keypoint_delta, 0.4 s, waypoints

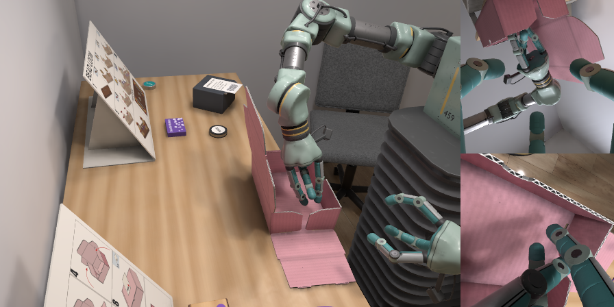R 212 617 735, 30 93 -20, 6 -23 -97, 30, tips 0 34 130, 13 12 155, -15 8 155. L 323 544 565, -70 18 69, -67 17 -72, 73, tips 0 45 147, 38 -22 146, -38 -22 146. Base. Camera 675, 2 57 82, 100 -4 0

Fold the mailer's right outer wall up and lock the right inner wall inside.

R522528495500498495500500504t500500500i500500500m500500500 L500500501497500496503498502t500500500i500500500m500500500 B500500500
